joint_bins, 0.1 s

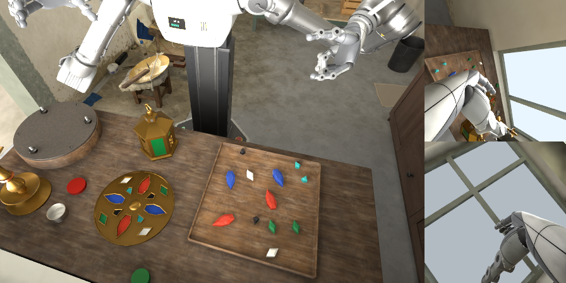R joints 55 21 -28 138 -9 -97 113, 593 -75 591, 73 67 -13, 67 -69 28, 104, tips 9 -10 133, 25 112 135, 7 113 135, -11 113 131. L joints -16 59 53 117 -73 74 -71, 417 430 461, 53 -85 6, -57 -30 77, 49, tips 11 -5 134, 16 -94 135, 6 -47 81, -10 -43 71. Torso joints 717. Base. Camera 995 356 806, -60 -19 -77, -28 96 -2

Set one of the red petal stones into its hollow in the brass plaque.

128 128 128 128 128 128 128 255 128 128 128 128 128 128 128 128 128 128 128 128 128 133 118 130 142 129 151 89 128 125 128 128 131 128 128 128 128 128 128 128 128 128 128 128
